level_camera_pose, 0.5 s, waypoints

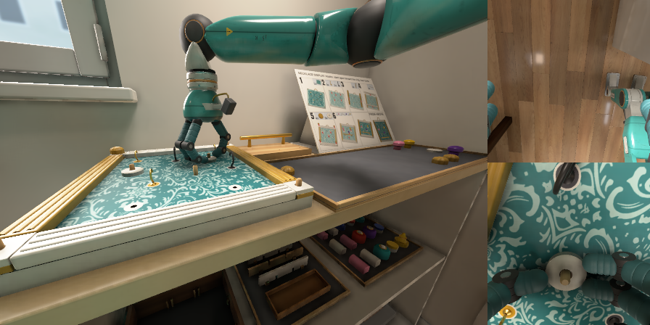R -82 106 357, 0 100 0, -60 0 -80, 26, tips 0 -25 128, 12 19 131, -12 18 130. L -457 -30 -28, -6 100 -5, 91 8 41, 126, tips 0 75 145, 12 -74 147, -12 -74 147. Base. Head -23 17. Camera 925, 0 29 96, 100 0 0
R480526339500600500440500420026t500500500i500500500m500500500 L386493243494600495591508541126t500500500i500500500m500500500 B500500500 E500500

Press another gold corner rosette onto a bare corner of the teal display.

R487518339501600500440501420033t500499500i500505500m500505500 L386493243495600496591506541126 E501500
